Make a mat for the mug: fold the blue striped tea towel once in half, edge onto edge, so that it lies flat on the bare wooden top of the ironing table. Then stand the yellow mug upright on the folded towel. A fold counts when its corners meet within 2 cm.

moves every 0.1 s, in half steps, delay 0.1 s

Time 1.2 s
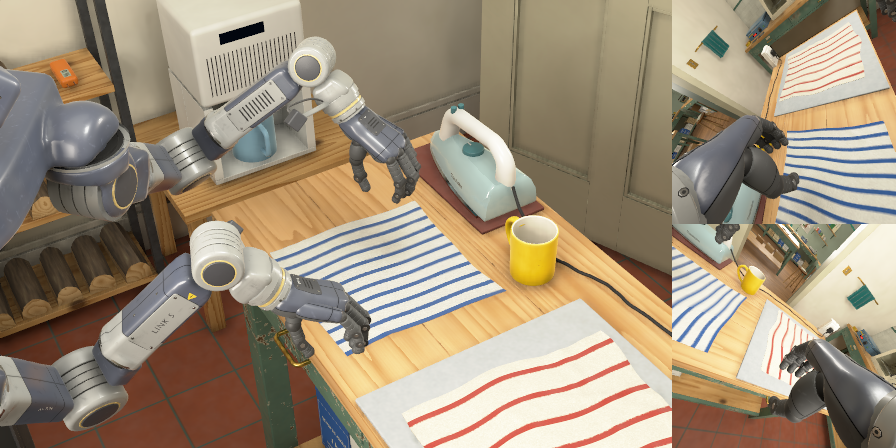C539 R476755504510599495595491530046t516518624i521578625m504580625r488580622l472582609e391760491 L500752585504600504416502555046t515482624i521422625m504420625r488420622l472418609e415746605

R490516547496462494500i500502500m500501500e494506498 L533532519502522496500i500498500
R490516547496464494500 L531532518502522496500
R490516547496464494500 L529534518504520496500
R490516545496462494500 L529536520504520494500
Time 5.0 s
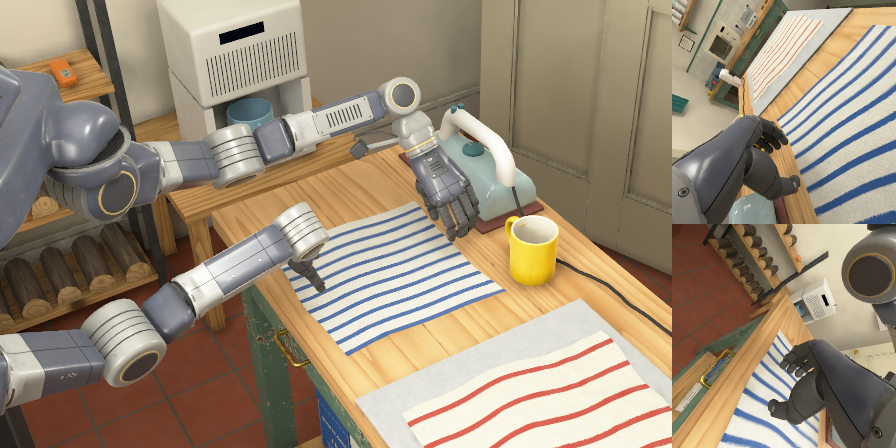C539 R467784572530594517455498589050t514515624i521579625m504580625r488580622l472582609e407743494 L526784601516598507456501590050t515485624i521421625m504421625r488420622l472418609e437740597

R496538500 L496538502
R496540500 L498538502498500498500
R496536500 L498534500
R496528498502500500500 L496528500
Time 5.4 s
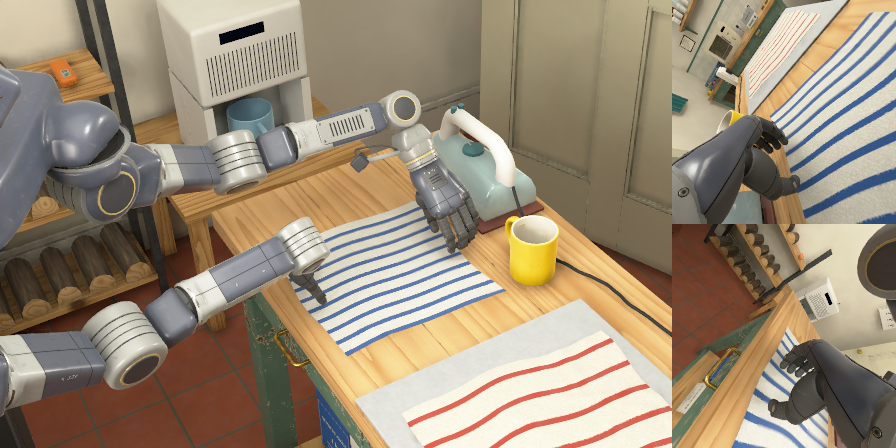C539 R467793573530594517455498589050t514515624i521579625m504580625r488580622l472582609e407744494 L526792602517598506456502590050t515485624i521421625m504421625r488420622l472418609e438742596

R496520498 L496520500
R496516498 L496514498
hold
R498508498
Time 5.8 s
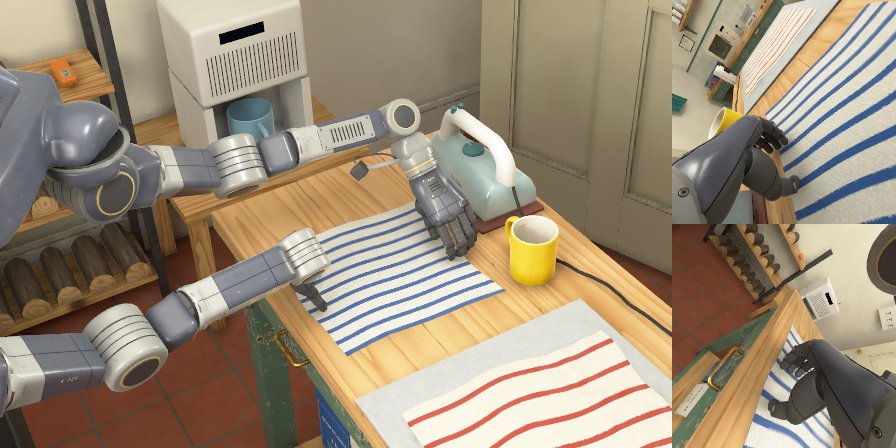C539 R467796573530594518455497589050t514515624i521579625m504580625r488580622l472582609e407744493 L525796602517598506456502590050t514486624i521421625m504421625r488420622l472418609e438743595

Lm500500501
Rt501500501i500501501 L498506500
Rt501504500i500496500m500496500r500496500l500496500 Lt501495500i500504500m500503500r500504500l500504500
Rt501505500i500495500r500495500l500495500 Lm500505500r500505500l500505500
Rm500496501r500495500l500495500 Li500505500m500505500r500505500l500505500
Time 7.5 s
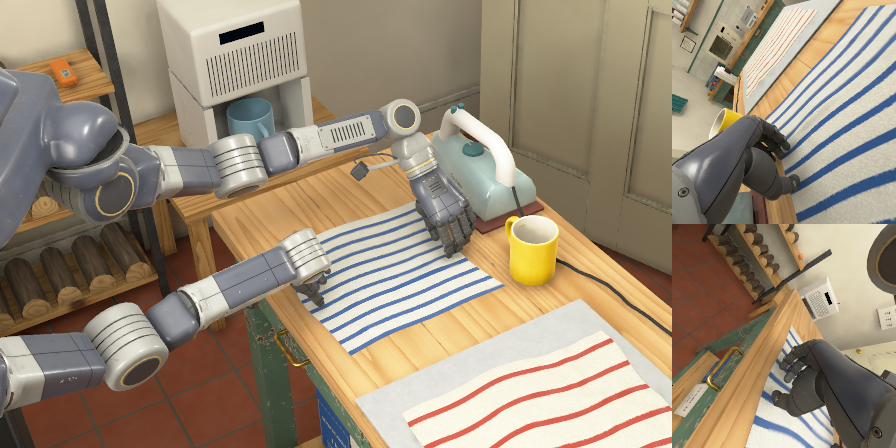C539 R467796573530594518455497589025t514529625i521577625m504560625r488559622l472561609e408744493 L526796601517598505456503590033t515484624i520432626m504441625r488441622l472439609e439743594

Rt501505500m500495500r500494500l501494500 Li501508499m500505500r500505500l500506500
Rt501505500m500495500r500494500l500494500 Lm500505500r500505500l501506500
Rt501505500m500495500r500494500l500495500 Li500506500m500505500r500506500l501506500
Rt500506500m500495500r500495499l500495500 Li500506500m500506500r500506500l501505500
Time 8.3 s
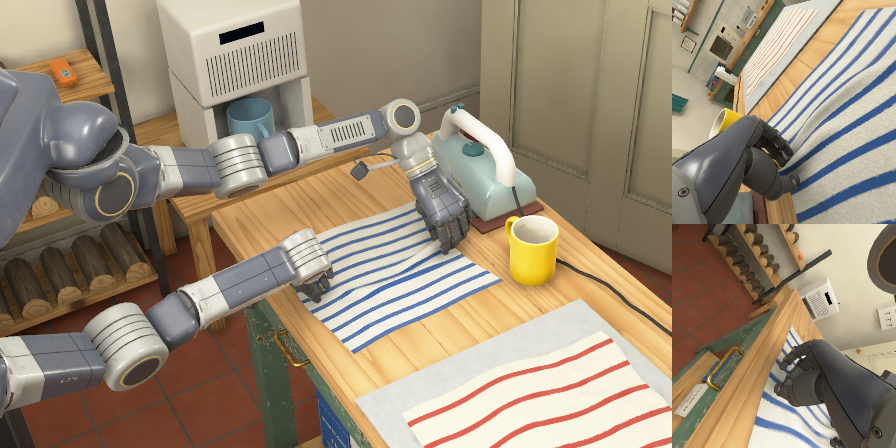C539 R467796573530594518455497589008t514540625i521577625m504549626r487547621l472549610e408743493 L526795601517598505456503590021t515484624i521444626m504453625r488453622l473451609e439743594

Li500507498
Rt500504498i500498500m500497498r500509500l500510500 Lt500491500i499503499
Rt501508497i500495500m500496498l500509500 Lt500486499i499503499m500502499
Rt501512495i500494499m501495497 Lt501482498i499504498m500503498
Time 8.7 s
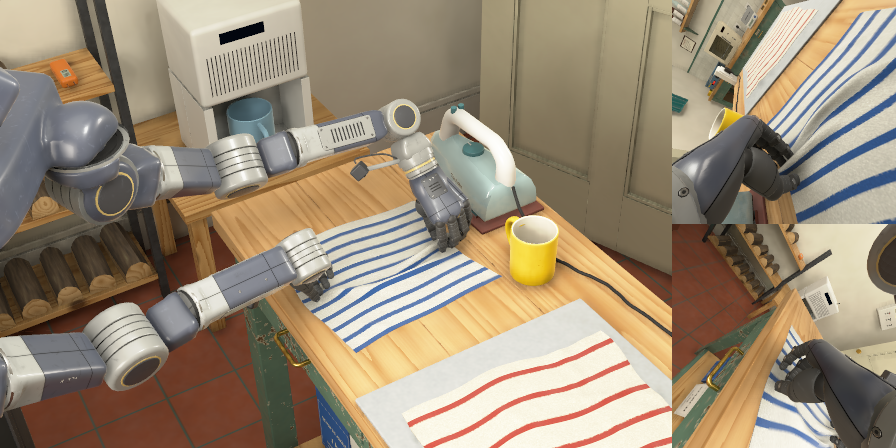C539 R467796573530594518455497589004t515543625i521577625m504548626r487549621l472550610e408743493 L525796601517598505456503590015t515483624i521451625m504454626r488453622l473451609e438743594

Lt501484497i500506498
Rt500506497 L498506498t501489498i500506498
L498504498
R496506496m500498499
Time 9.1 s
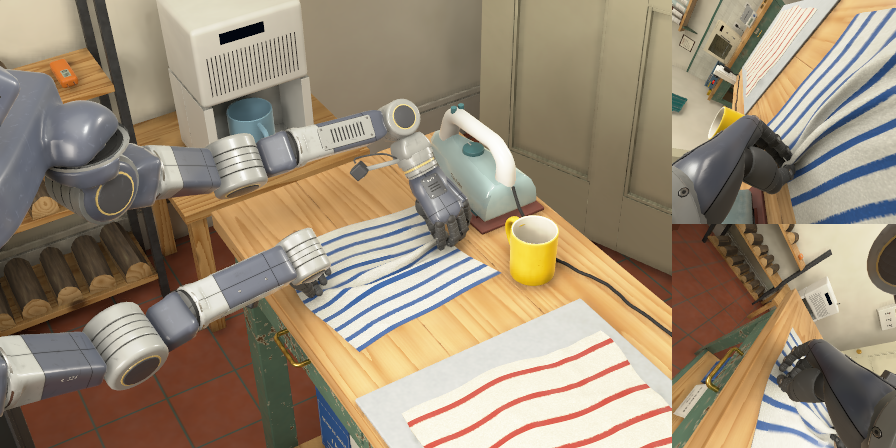C539 R467796573530594518455497589000t517553621i520574625m505545625r487556621l472558609e408744493 L525796602517598506456502590000t515469623i521455624m504456624r488453622l473451609e438743594

Lt501492498
R496506498498498500500 Li499504498
hold
Rt499501500
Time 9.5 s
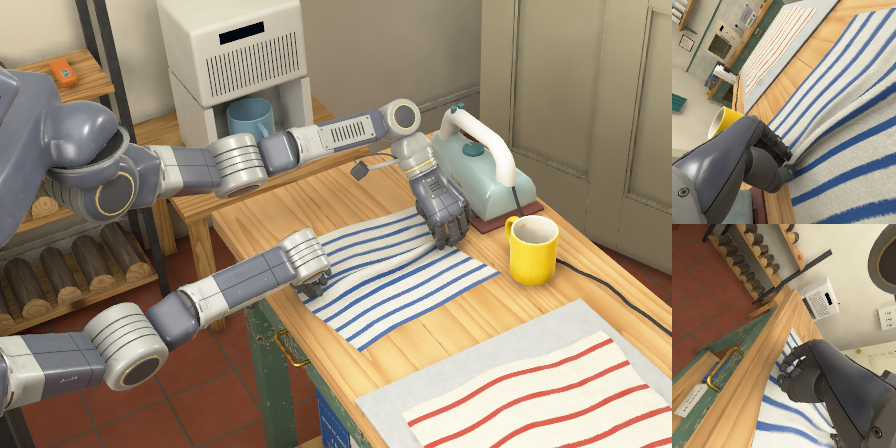C539 R467796573530594518455497589000t517553620i520573624m505545624r487556621l472558609e408743493 L525796602517598506456502590000t515468623i521455624m504456624r488453622l473451609e439743594

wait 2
L498504498
R496502496 L498500498
R496490498 L496488500
R494474502 L496472502
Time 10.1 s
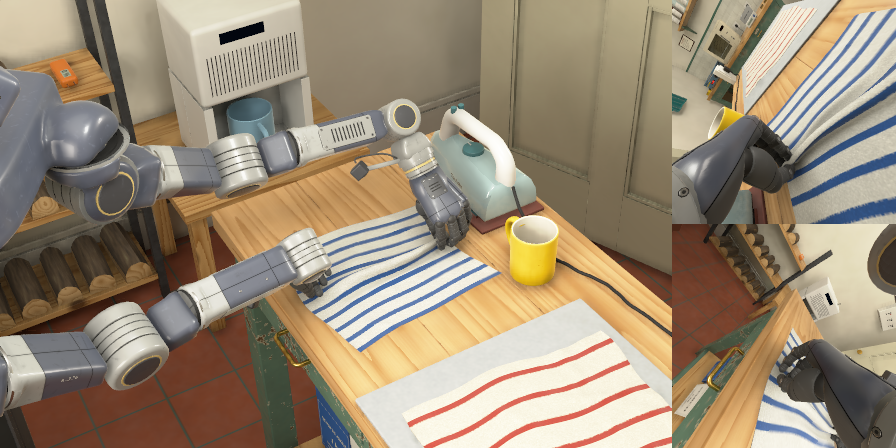C539 R467796573529594518455497589000t517553621i520572624m505545624r487556621l472558609e408743493 L525796602517598506456502590000t515468623i520454624m504455624r488453622l473451609e439743594

R494460506 L494460504t501496499i500503499m500501500
R492458503 L492456505t501499500i500502500m500499500
R494466502t498494503i500498501m499501501r500496500l500494500 L492466503
R496478502t498490503m499505501l500495500 L496478502e503482508
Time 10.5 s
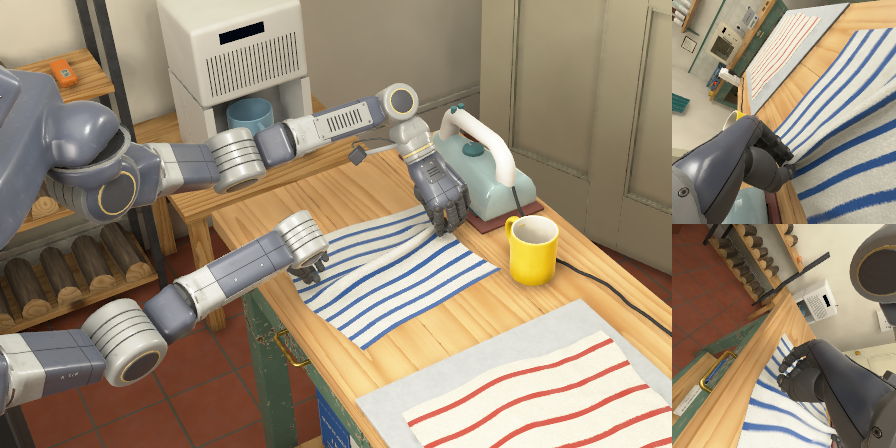C539 R466788574530594518455497589000t517553621i521571624m504545624r487556621l472557610e407743494 L525787603517598506456502590000t515469623i521454624m504455625r488453622l473451609e437742596

Ri500498501m500505501r500496500 L498490500t500497500e504484506
R496498500i500496500 Lm500501500
Ri500495500
R496500498i500495500
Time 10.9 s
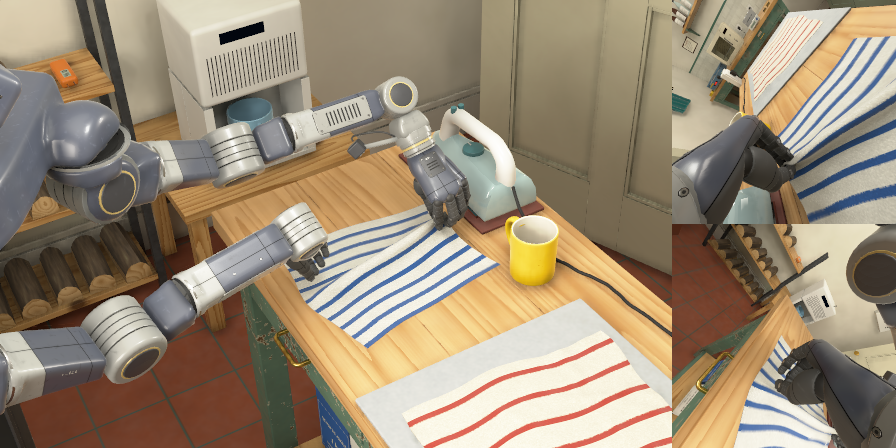C539 R466786575530594518455497589000t516545624i521567625m504549625r487551621l472553610e407742495 L525786603517598506456502590000t515469624i521455624m504455625r488453622l473451609e437740598

Rt499490501i500493500m500509500r500509500l500508500
R500504498t499482501i500503500m500517500r500518501l499516500
R502506498t499475500i500513500m500525500r500520500l500522500
R502510496500502500500t499479500i500517500m500518500r500520500l500518500
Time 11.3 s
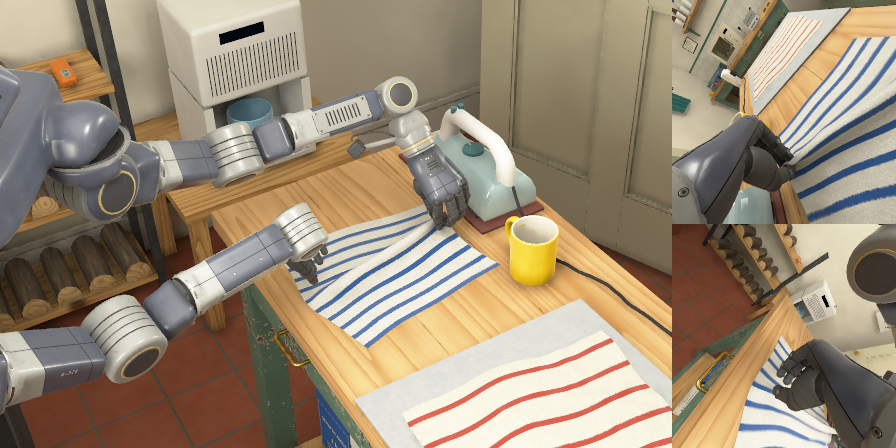C539 R466786575530594518455497589016t515532625i521564625m504562625r487564622l471564610e407742495 L525786603517598506456502590000t515469624i521455624m504455625r488453622l473451609e437740598

R504512496502504498500m500514500r500512500l500513500
R504514494t500494500r500507500l501508499
R504514494502502498500
R502514496m500501500
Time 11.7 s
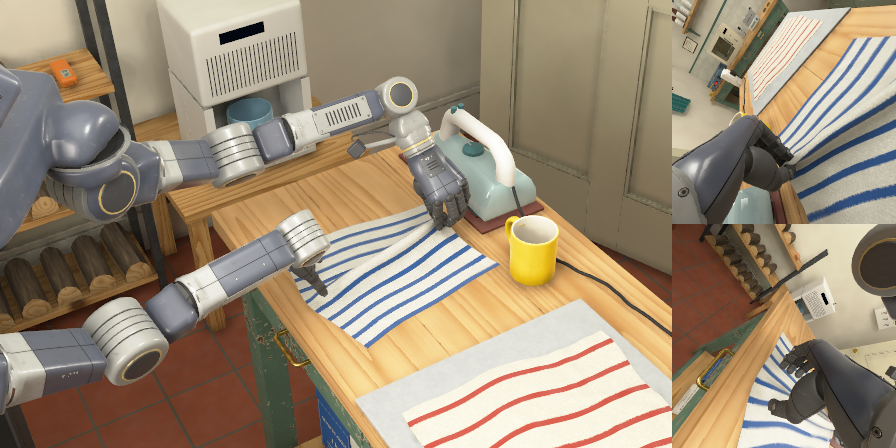C539 R468788574530594518456497590049t515515624i521579625m504579625r487579622l472581609e408742494 L525786603517598506456502590000t515469624i521455624m504455625r488453622l473451609e437740598

R502514498502502498500
R500512498
R500512498
R500512498
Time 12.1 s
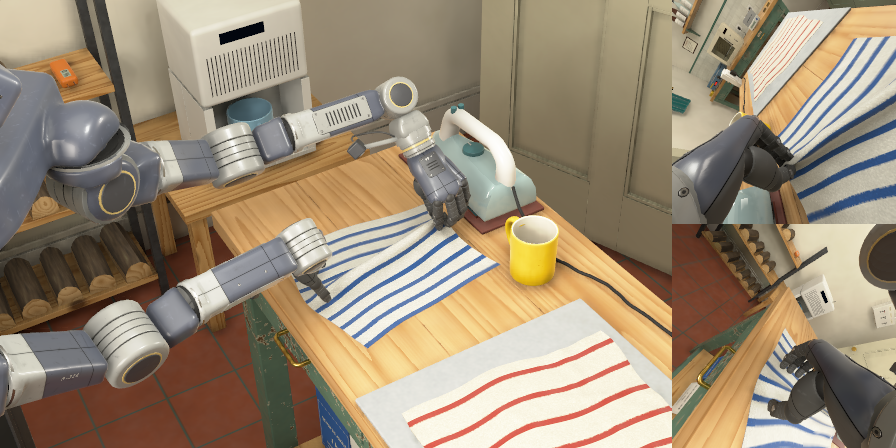C539 R469791574531593519457496590050t515514624i521579625m504580625r487580622l473582609e408743493 L525786603517598506456502590000t515469624i521455624m504455625r488453622l473451609e437740598

R498510498
R496510498
R496510498
R496510498
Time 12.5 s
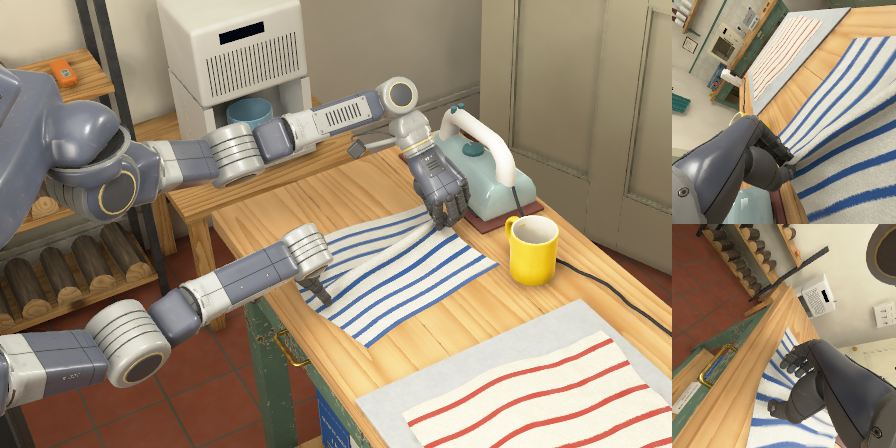C539 R469794574532593519457496590050t515514624i521579625m504580625r487580622l473582609e408742493 L525786603517598506456502590000t515469624i521455624m504455625r488453622l473451609e437740598

R496508498
R498506498
R498506498
R496506498
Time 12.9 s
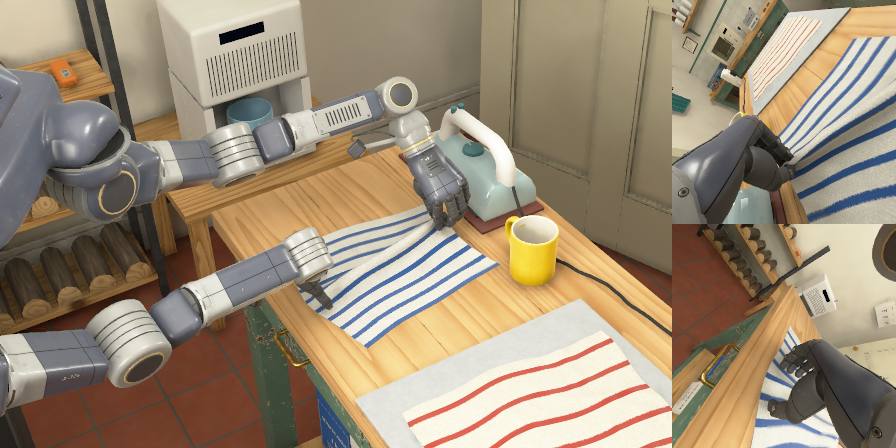C539 R469795574531593519457496590050t515514624i521579625m504580625r487580622l473582609e409742493 L525786603517598506456502590000t515469624i521455624m504455625r488453622l473451609e437740598

R496506498
R496506498
hold
hold
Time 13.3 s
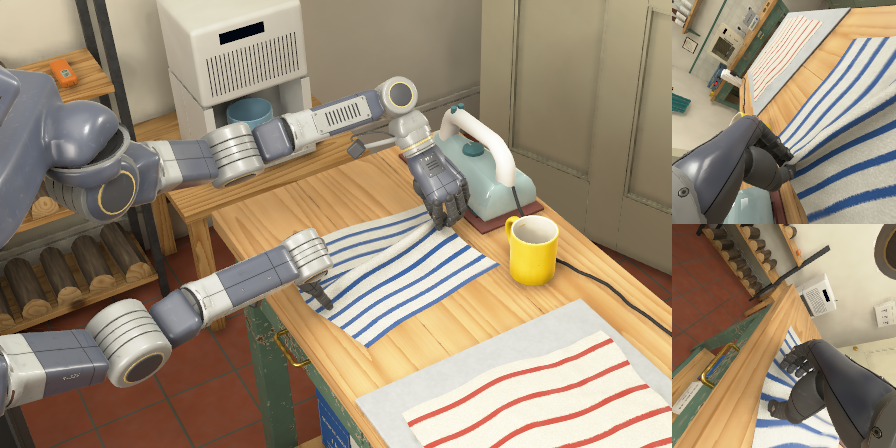C539 R469796574532593519457496590050t514514624i521579625m504580625r487580622l473582609e409742493 L525786603517598506456502590000t515469624i521455624m504455625r488453622l473451609e437740598

Rt501509500i500492500m500491500r500492500l500490500
Rt501512500i500488500m500488500r500488500l500487500
Rt501512500i500488500m500488500r500488500l500487500
R496504496502500500500t500509500i501494500m500494500r500495500l500495500
Rt500504500i501494500m500496500r500496500l500497500
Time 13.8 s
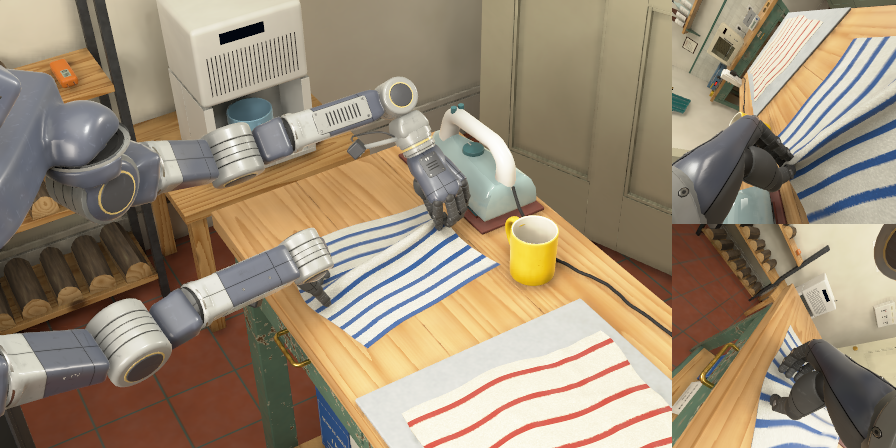C539 R469795574532593519457496590031t515524625i520570626m504569626r487569622l472570609e409742493 L525786603517598506456502590000t515469624i521455624m504455625r488453622l473451609e437740598

Rt500501500i500498500m500499500r500497500l500498500
Rt501510497i500492498m500496499r500492500l500493500
R494506496500498500500t502520494i500486496m500493498
Rt502523492i500485496m500492497
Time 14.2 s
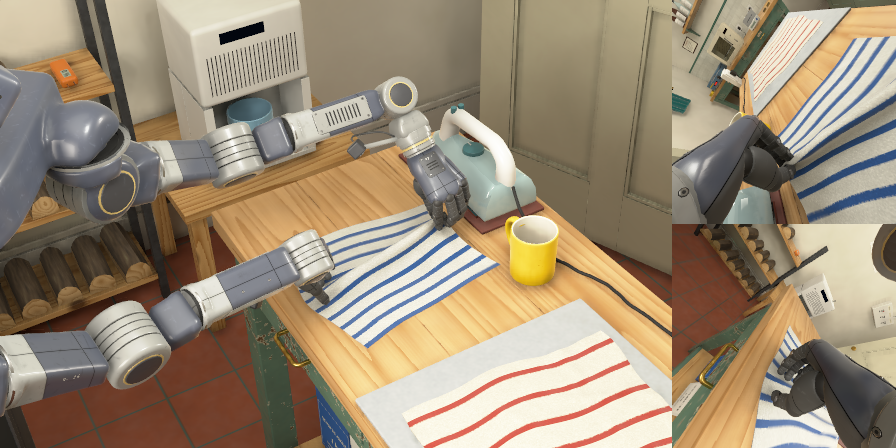C539 R469795574532593520458495590021t515529624i521566626m504565625r487564622l472565609e409743493 L525786603517598506456502590000t515469624i521455624m504455625r488453622l473451609e437740598

R498504496502500502500t501513495i500491497m500495498r500497500l500498500
Rt499485505i500509503m500505502r500505500l500505500
hold
Ri500510503
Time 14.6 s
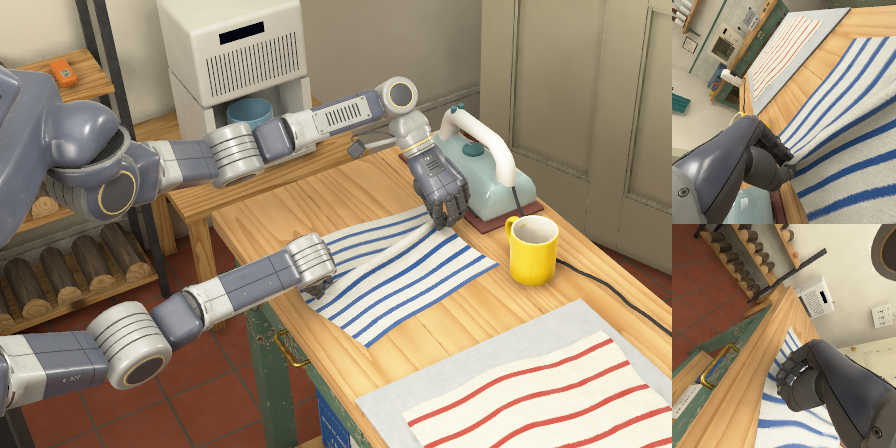C539 R469796574530593521457494590000t516543620i521556623m504559623r487560622l472562609e409743492 L525786603517598506456502590000t515469624i521455624m504455625r488453622l473451609e437740598

Ri500508502
Rt500496501i500506501
R498500498t500496501
Rt500495501
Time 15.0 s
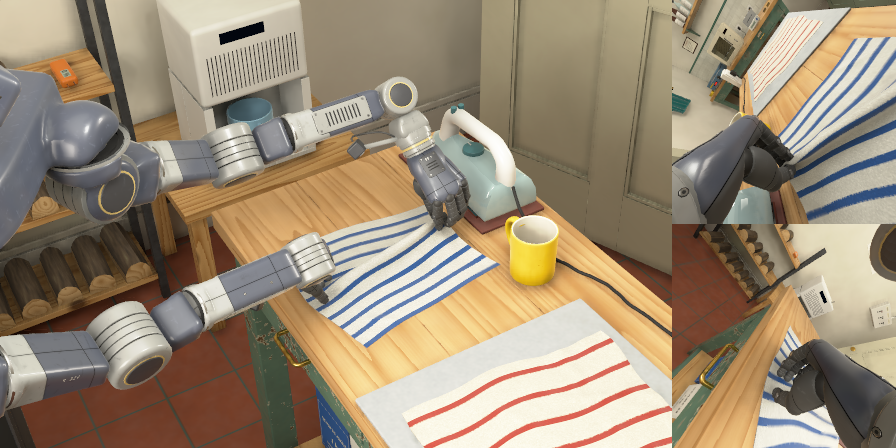C539 R469796574531593521457494590018t515532624i521564625m504564626r487564622l472566609e409743492 L525786603517598506456502590000t515469624i521455624m504455625r488453622l473451609e437740598

Rt500496500i501501500
R496502498i500498500
Ri500497500
Rt501499500
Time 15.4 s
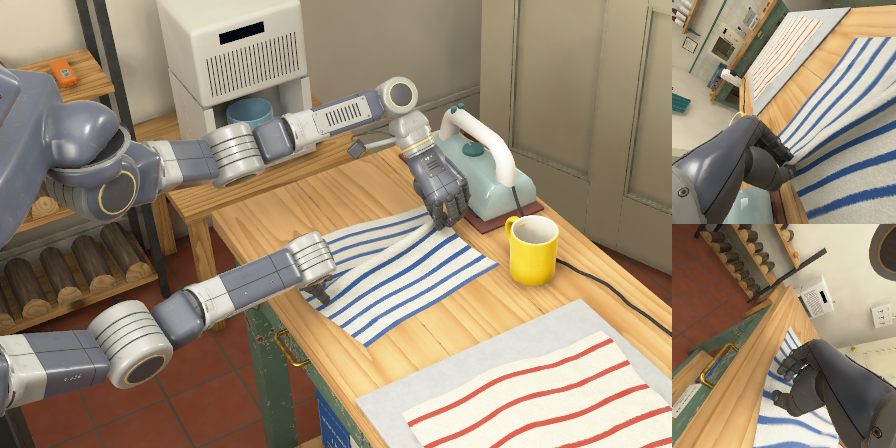C539 R470795574530593521457494590023t514527624i521567626m504564626r487564622l472566609e409742492 L525786603517598506456502590000t515469624i521455624m504455625r488453622l473451609e437740598

Rt501501500i500497499
Rt500498500i500501499m500504500r500504500l500504500 L496498498
R496496498t501489500i500512499m500512500r500511500l500513500 L494486496
R496488498t501485500i500513500m500512500r500512500 L491470491
R494486500t500489500r500509500 L487456487
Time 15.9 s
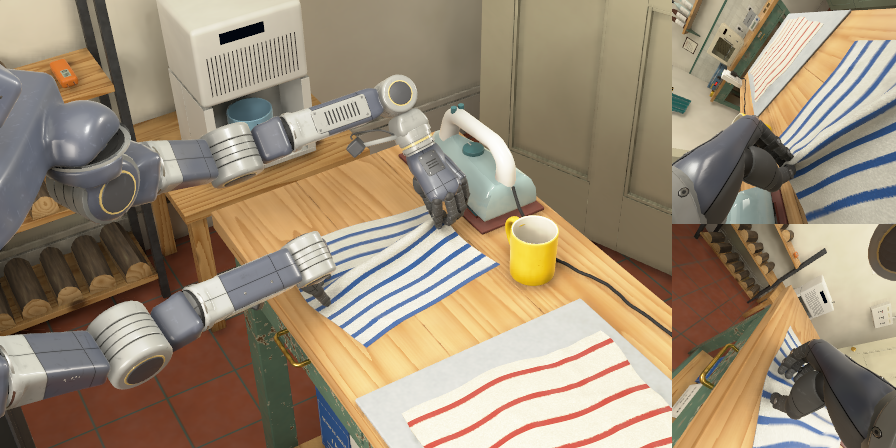C539 R470795574530593521457494590035t515521625i521572625m504572626r487572622l472575609e409743492 L524784603517598506456502590000t515469624i521455624m504455625r488453622l473451609e436740598

R488488501500502498500t500497500 L485450485
R486494501t500501500 L481450485
R488496501t500502500 L477452482
R492498499 L479460482
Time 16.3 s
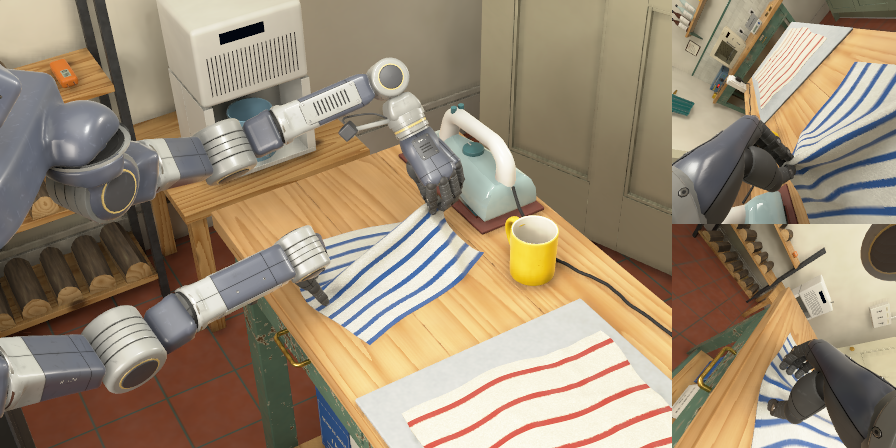C539 R468793574531593520458494591047t515515624i521577625m504577626r487578622l472579609e407745493 L521773600517598506456502590000t515469624i521455624m504455625r488453622l473451609e433740600

L481468485
L485476489
L487484493
L492492495
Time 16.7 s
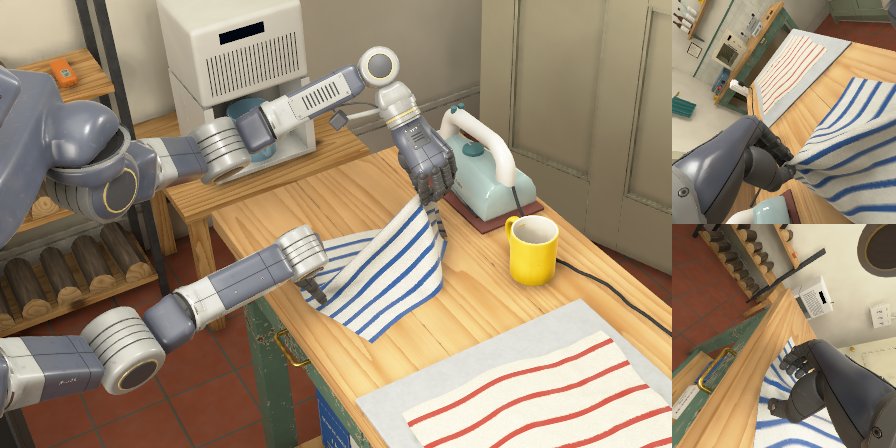C539 R468793574531593521458494590046t515516624i521577625m504577626r487578622l472579609e406745493 L518766597517598506456502590000t515469624i521455624m504455625r488453622l473451609e431740602

hold
hold
hold
hold
R504502502500502498500t500502500i500499500m500498500r500498500l500497500 L496500498
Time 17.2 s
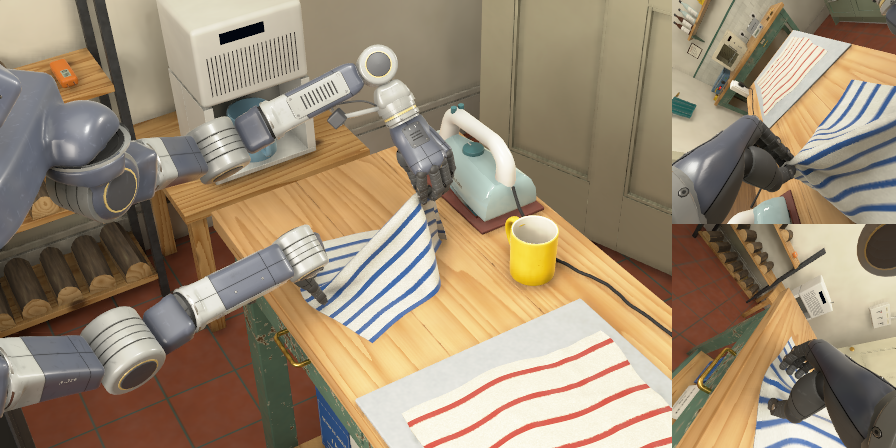C539 R468793574531593521458494590046t515516624i521577625m504577626r487578622l472579609e406745493 L518766597517598506456502590000t515469624i521455624m504455625r488453622l473451609e430740602

R510504507500506496500t500505500i500495500m500496500r500495500l500496500
R511506509500508496500
R509508509502508496500i500499500m500499500
R508508507502506496500t500507499i500498500m500497499
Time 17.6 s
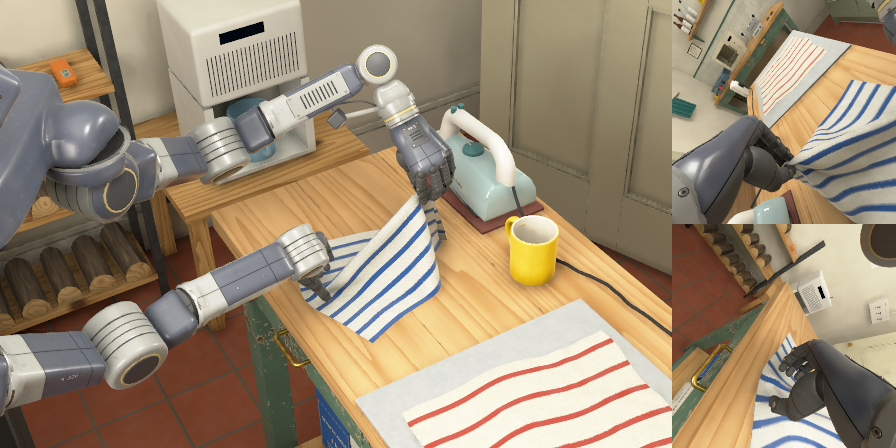C539 R470794576534592519462495592038t515520624i521573625m504573626r487573622l472575609e407744493 L518766597517598506456502590000t515469624i521455624m504455625r488453622l473451609e430740602

R504508504502504498500t500501500i500499500m500499500
R504506502500504498500t500505499i500496499m500498499
R502506502500504498500t500498500i501500500m500501500
Ri500501500
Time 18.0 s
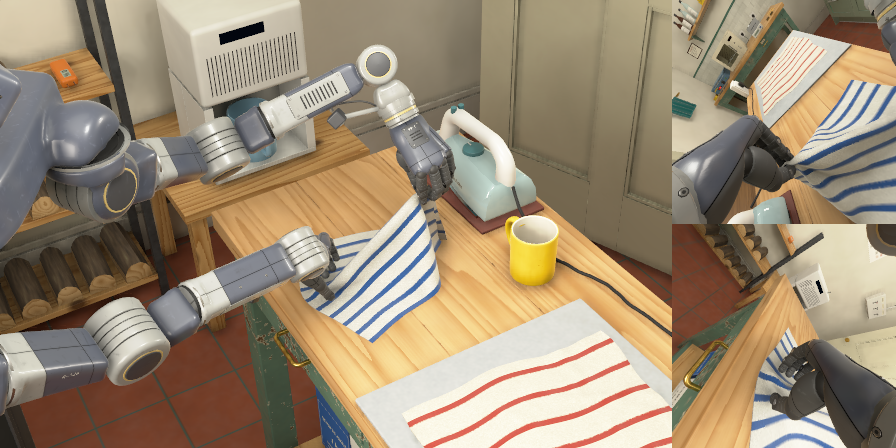C539 R472795577536591519465495594032t515524624i521571625m504571625r487573622l472575609e408742494 L518766597517598506456502590000t515469624i521455624m504455625r488453622l473451609e430740602

hold
hold
R496502496t500504500i500496500m500495500r500494500l500494500
hold
R498500494502500500500m500495500r500494500l501494500
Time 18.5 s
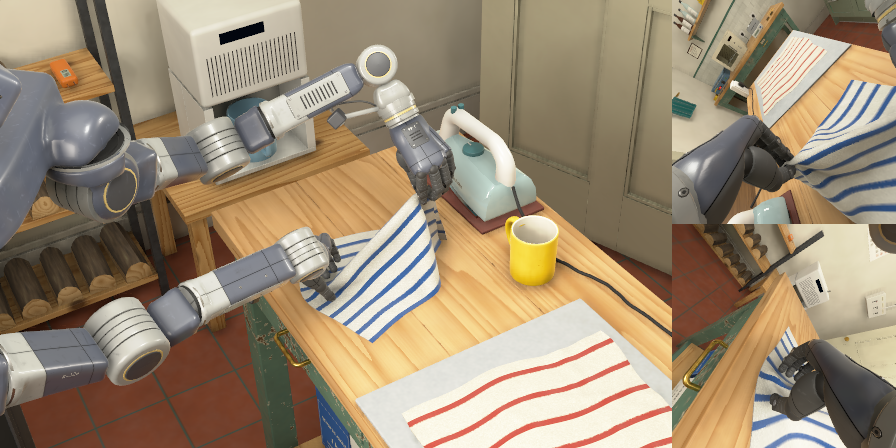C539 R472795577536591519465495594032t515524624i521570625m504570625r487570622l472572609e408742494 L518766597517598506456502590000t515469624i521455624m504455625r488453622l473451609e430740602

Rt500503500i500496500m500495500r500494500l501495500
R498500496t500503500m500495500r500494500l500495500
R498500498502498500500i500496500m500495500r500494500l500495500
Rt500503500i500496500m500495500r500494500l500495500
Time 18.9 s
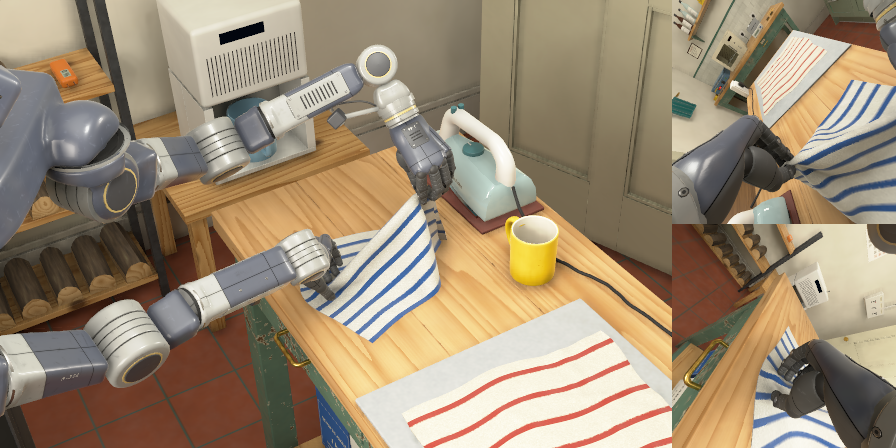C539 R472795577536591520465494594022t515528624i521566625m504564625r487562622l472565609e408743493 L518766597517598506456502590000t515469624i521455624m504455625r488453622l473451609e430740602

Rt500503500i500496500m500495500r500494500l500495500
Rt500504500i500496500m500495500r500494500l500495500
Rt500504500i500496500m500495500r500494500l500495500
R496500498502500500500t500504500i500496500m500495500r500494500l500495500
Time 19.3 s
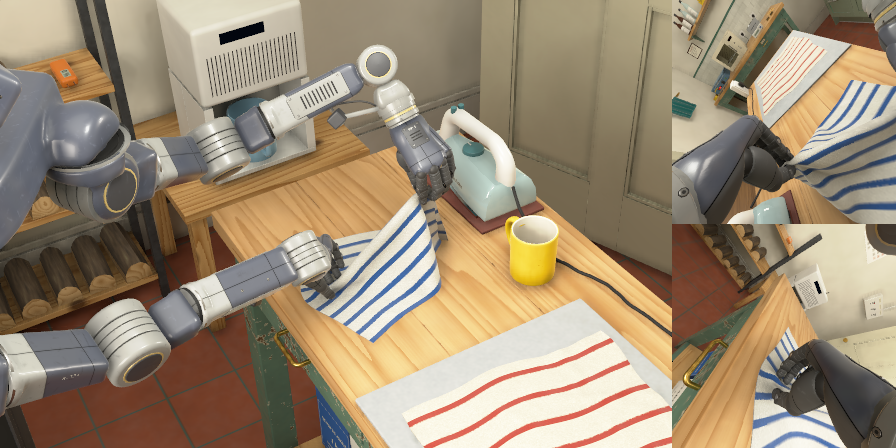C539 R472795577536591520464493593013t515531624i521561625m504558625r487555622l472559609e409742493 L518766597517598506456502590000t515469624i521455624m504455625r488453622l473451609e430740602

Rt500504500i500496500m500495500r500494499l500495500
Rt500504500i500496500m500495500r500495499l500495500
Rt500504500i500495500m500495500l500495500
Rt500504500i500495500m500495500l501495500
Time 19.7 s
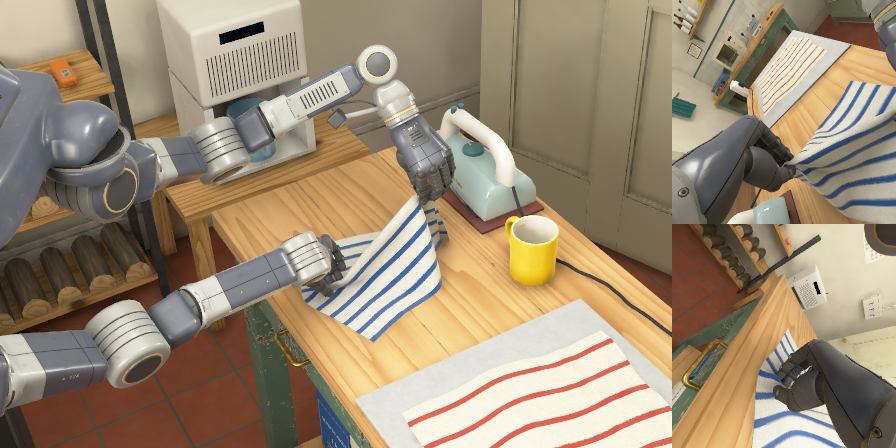C539 R472795577536591521464492593003t515536624i521556625m504551625r487548621l472553609e408743493 L518766597517598506456502590000t515469624i521455624m504455625r488453622l473451609e430740602

Rt500505500i500495500m500496500
Rt500505500i500494499
Rt500507499i500493498
Rt500505499i500496499m500497499
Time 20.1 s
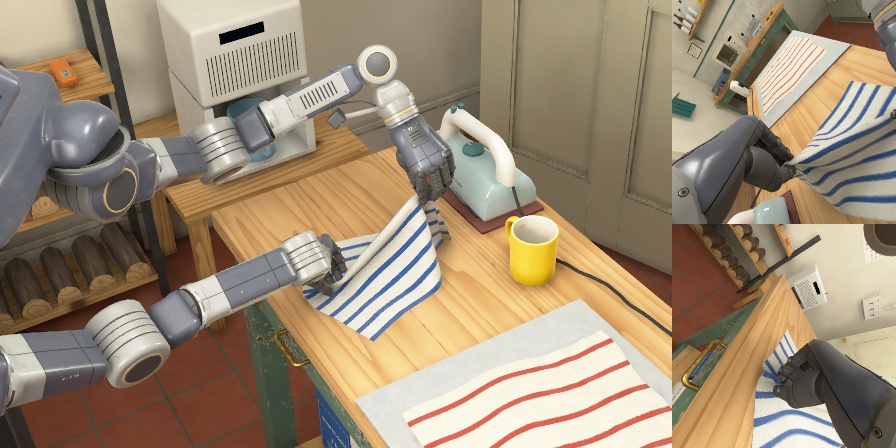C539 R472795577536591521465492593000t515537625i521553626m504549626r487547621l473549609e408743493 L517766597517598506456502590000t515469624i521455624m504455625r488453622l473451609e430740602

Rt501510497i499495498m500496498
Rt501511497i499495499
Rt501510497
Rt501509497
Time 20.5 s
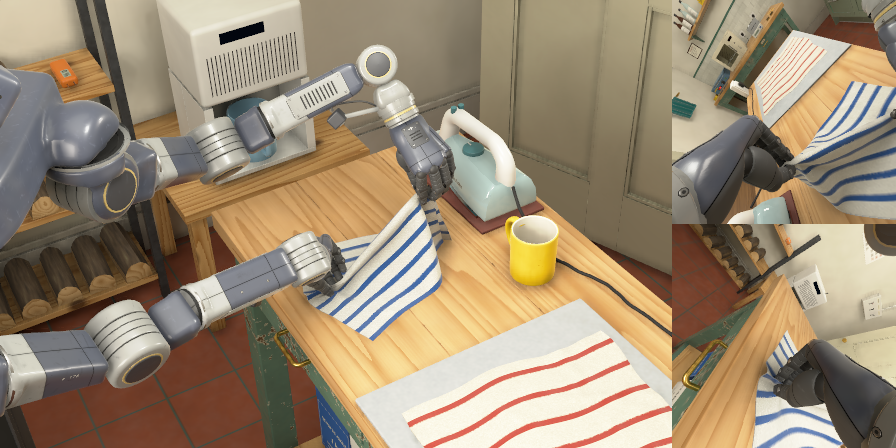C539 R472795577536591521464492593000t515538625i521551626m504548626r487547621l473549609e408743493 L517766597517598506456502590000t515469624i521455624m504455625r488453622l473451609e430740602

R496500498
R494492496
R488480493498500500500
R485472493
